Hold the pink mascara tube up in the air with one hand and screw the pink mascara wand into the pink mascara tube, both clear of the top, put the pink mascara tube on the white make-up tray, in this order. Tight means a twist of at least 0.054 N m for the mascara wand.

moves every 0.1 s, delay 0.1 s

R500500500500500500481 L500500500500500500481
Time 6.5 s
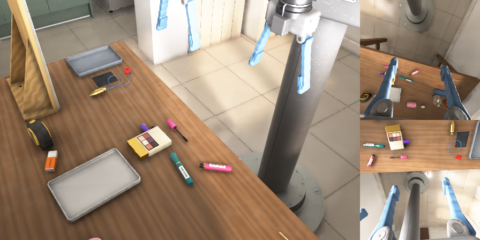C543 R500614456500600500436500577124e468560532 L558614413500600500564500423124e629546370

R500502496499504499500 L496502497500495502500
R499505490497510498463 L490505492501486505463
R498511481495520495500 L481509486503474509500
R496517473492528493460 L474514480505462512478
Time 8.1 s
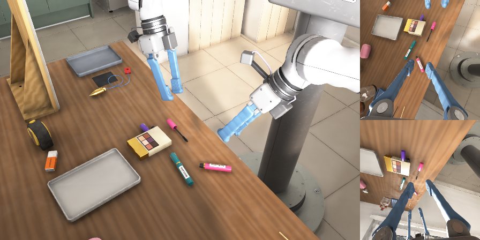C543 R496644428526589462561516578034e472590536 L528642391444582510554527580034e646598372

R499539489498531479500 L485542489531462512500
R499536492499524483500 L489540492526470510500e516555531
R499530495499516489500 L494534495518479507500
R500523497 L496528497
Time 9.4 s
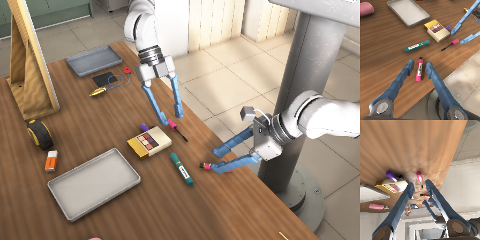C543 R496660425531582452584500554034e476601539 L523659388430571511516500599034e652619383

R503506500500499500500 L500506501
R504506500 L500507502500500501500
R503507500 L500507501
R502507500 L501507501
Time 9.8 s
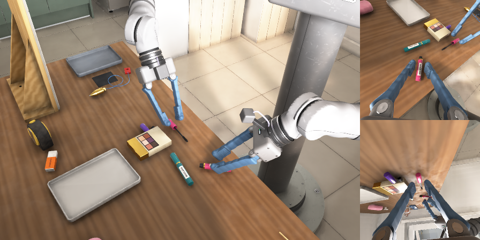C543 R497661425532582452584500555026e477602539 L523661388430571511516500599026e652620384

R501508500 L500507500
R500508500 L500507500
R500508500 L500508500
R500508500 L500508500
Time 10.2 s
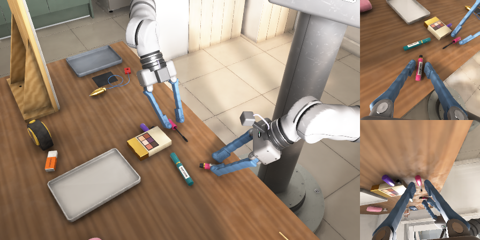C543 R497664425532582452584500555026e477603539 L523663388430570511516500599026e652621385

R500508500 L500508500
R500507500 L500507500
R500499500 L500500500
hold
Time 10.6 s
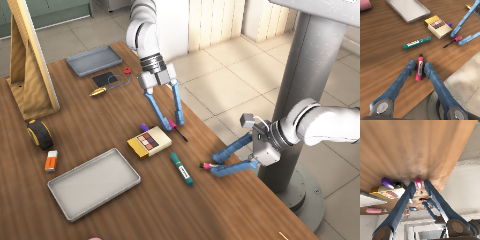C543 R497665425532582452584500555026e477603539 L523664388429570511516500599026e653622385

hold
hold
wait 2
R500500500 L500501500
R500501500500500500474 L500501500500500500490
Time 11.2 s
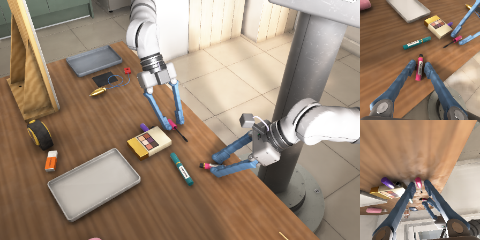C543 R497665425532582452584500555026e477603539 L523664388430570511516500599026e652622385

L500501500500500500490
L500501500500500500490
hold
L500501500500500500484
hold
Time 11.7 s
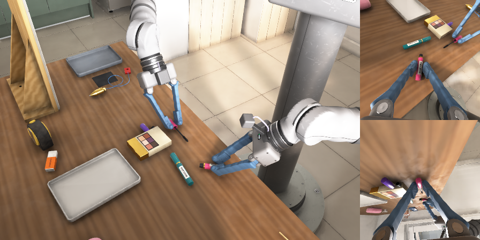C543 R497665425532582452584500555013e477603539 L523664388430570511516500599014e653622385

hold
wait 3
R498488498500499500500 L499493500501501501500
R496475496502497502500 L498485500502502503500
R492460492506492507500 L496476501503504509500
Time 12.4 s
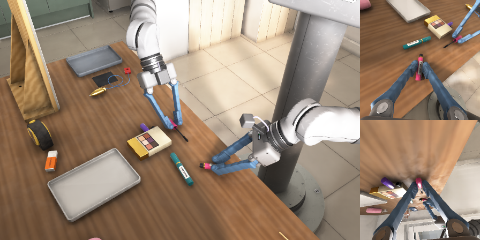C543 R497664424532582452583500555013e477602538 L523664388430570511516500599013e653621385

R488452489511485512500 L494472502505506515500
R485448485515481516500 L491471504506508519500
R481446482518478518500 L489470504507509522500
R480447479518477518500 L486471505507509522500
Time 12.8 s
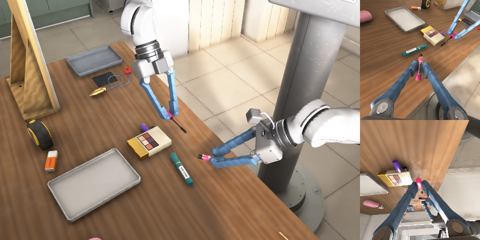C543 R494650421528590465574503567013e472591524 L521656389421559520523498597013e656623386

R479447477519477519500 L484471505507509523500
R479448474518477519500 L481473506507509523500
R480449472518478519500 L479475506507508522500
R484454471515482516500 L481479505506507520500
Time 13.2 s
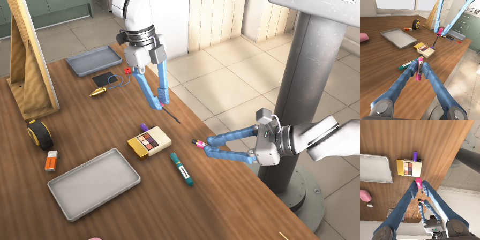C543 R487634414515598489554501584013e473573501 L516647391413537532533497594013e654627390

R490463471511486513500 L483483505505506517500
R498477476507492508500 L487488505504504512500
R504489482 L489491504
R505497490501498502500
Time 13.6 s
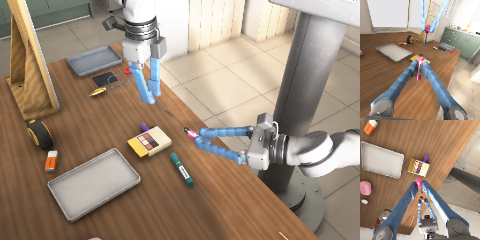C543 R484623405503600502542496591013e479562486 L511642393410520539540498592013e648631395

R504500494 L496497502
hold
hold
hold
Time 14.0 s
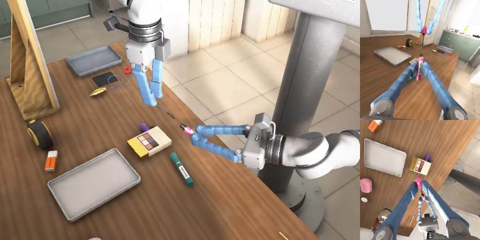C543 R486623403502600503541497591013e479562485 L510641393410518540540498592013e647631395

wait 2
R500503500499500498500
R500505500499500497500
R503507500
R506508498
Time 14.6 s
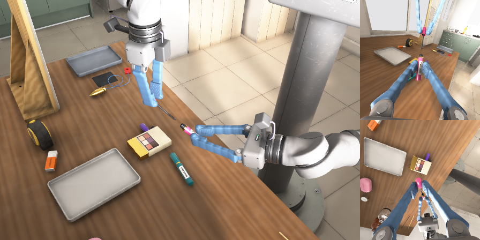C543 R486624403504600502541497591013e479563485 L510641393410518540540498592013e647631395

R511509496
R514511494
R517513493
R520514492
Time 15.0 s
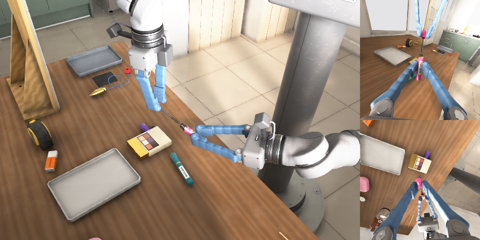C543 R489627402504600502540496591013e480565483 L510641393410518540540498592013e647631395

R522516491
R522516491
R521515491
R519514492
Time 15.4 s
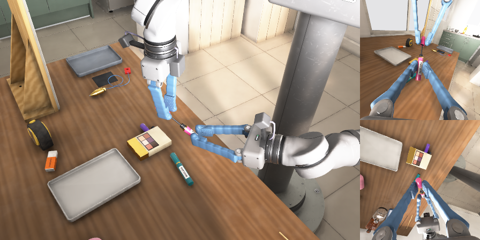C543 R495632399504600502541496591013e482568480 L510641393410518540540498592013e647631395

R517512493
R514510494
R511508495
R508506496e503509496
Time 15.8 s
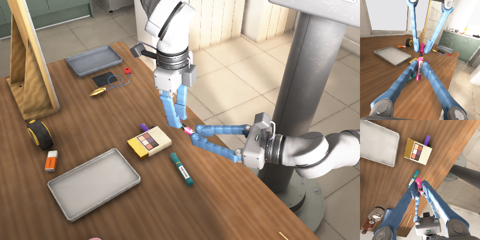C543 R501635397504600502540496591013e484570478 L510641393410518540540498592013e647631395

R507505497e503508497
R506504498
R504503499
hold
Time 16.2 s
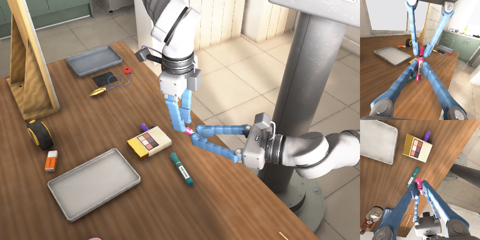C543 R503637396504600502540496591013e485572477 L510641393410518540540498592013e647631395

hold
R501501499500501500514
hold
hold
hold
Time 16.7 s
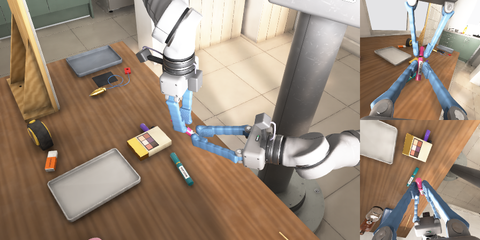C543 R503637396504600502541496591013e485572477 L510641393410518540540498592013e647631395

hold
hold
R500500501499500499500
R499500501497500494500
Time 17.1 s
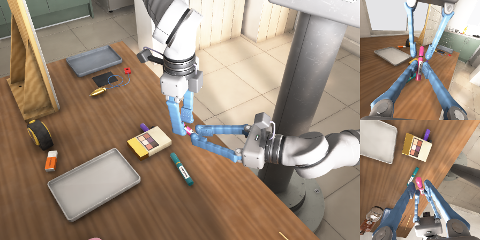C543 R503637396504600502541496591027e485572477 L510641393410518540540498592013e647631395

R499500501494500488500
R498499501491501480500
R498499501489501474500
R497498501486501471500
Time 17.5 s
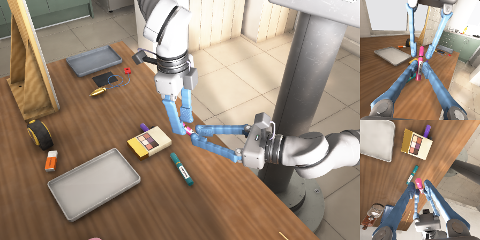C543 R503637396518598496541497591027e481577483 L510641393410518540540498592013e647631395

R497498501484500470500
R496498501482498470500
R496497501481496470500
R495497501479494471500
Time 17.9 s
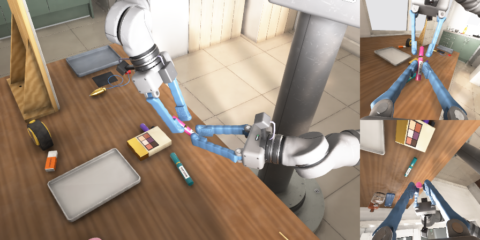C543 R502636396548586481539499592027e479587493 L510641393410518540540498592013e647631395

R495496501478492473500
R496497502479492477500
R496497501482493482483
R498498501488495488500
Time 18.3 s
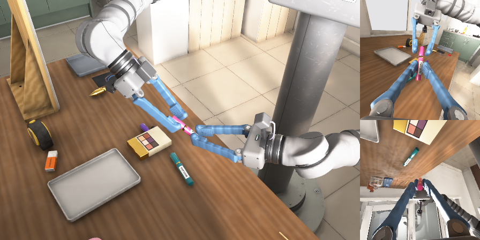C543 R501635397571563469532510594027e480595497 L510641393410518540540498592013e647631395

hold
hold
hold
hold
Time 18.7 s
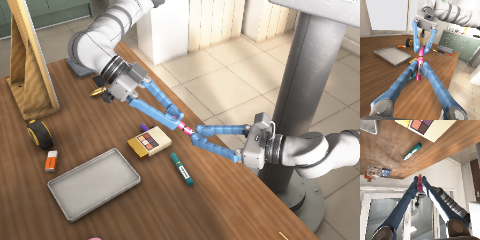C543 R500635397577555467530515594014e480597496 L510641393410518540540498592013e647631395

R500500500502501499500
R500501500511507496500
R500501500522515491500
R500501500536526485500
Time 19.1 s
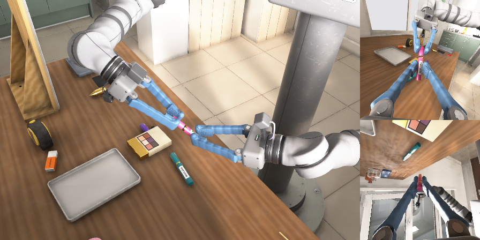C543 R500635397577555467536505593014e480596496 L510641393410518540540498592013e647631395

R500500500547534480500
R500500500554539477500e502504500 L500499500500500501500
R500500500557541476500
R501501500558542476500 L500500499500500501500
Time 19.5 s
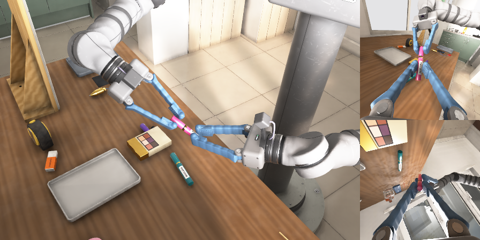C543 R500635397576555467562451561014e481597496 L510641393410518540540498591013e647631395

R501500500559542475500
R501500500559542475500
R501500500559542475500
R501500500559542475500
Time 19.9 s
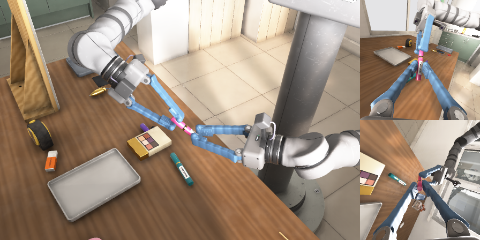C543 R500635397576556467555418489014e481597496 L510641393410517541541498591013e647631395

R501500500559543475500
R501500501559543475500
R501500500559543476500
R501500500558542476500
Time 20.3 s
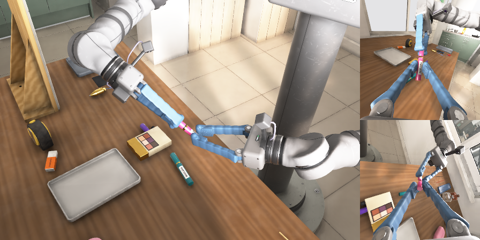C543 R500635397576556467513437423014e481597496 L510640393410517541541499591013e647632395

R501499500558542475500e502503498
R501499500558542475500e503504498
R501499500559543475500
R501500500559543475500
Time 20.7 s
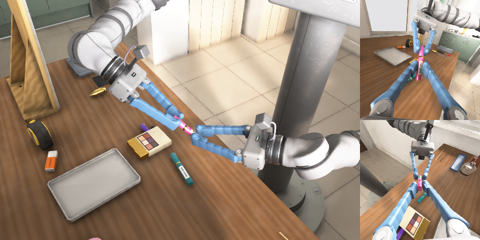C543 R500635397576556468463497407014e482598495 L510640393410517540540498591013e647632395

R501500500559543475500
R501500500559542475500
R500500500559542475500
R500500499559542475500 L500500501
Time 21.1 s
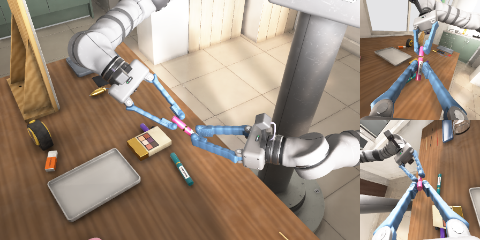C543 R501635397577556468436559451014e482599495 L510641393410517540540498592013e647632395

R500500499557542476500
R500500499550536479500
R500500500540529483513
R500500500525519489500
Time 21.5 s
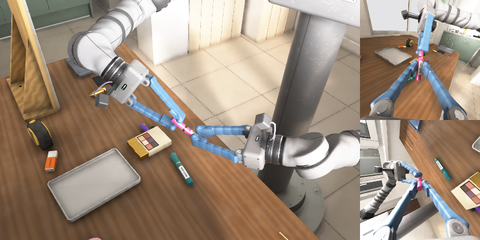C543 R501635397577556469447583517014e482599495 L510641393410518539540498592013e647632395

hold
hold
R500500500502501499500
hold
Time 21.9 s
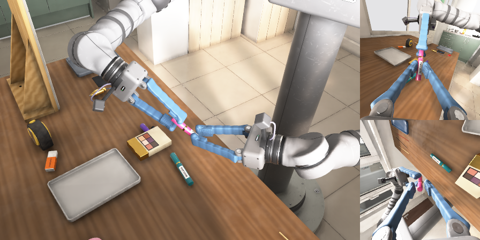C543 R501635397577555468453583531027e482599495 L510641393410517540540498591013e647632395

hold
hold
R499500500489493505500
R499500501477484510500
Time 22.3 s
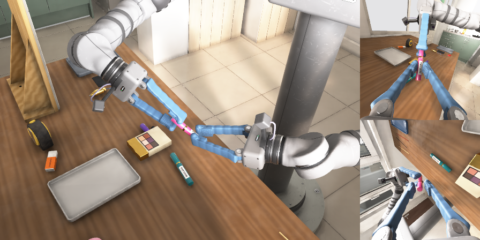C543 R501635397577555468452583529027e482599495 L510641393410517540540498591013e647632395

R499500501462473516500e500502502
R499500501452465520500
R499500500445460523500
R500500500442458524500
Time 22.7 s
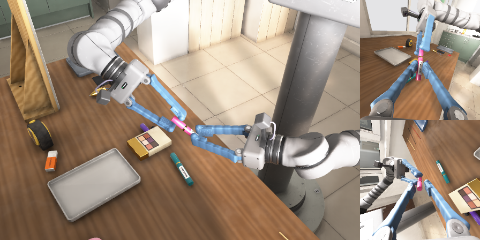C543 R500635397577556468436573474027e482599495 L510641393410517540540498592013e647632395

R500500500440457525500
R500500500440457525500
R500500500440457525500
R500500500440457525500
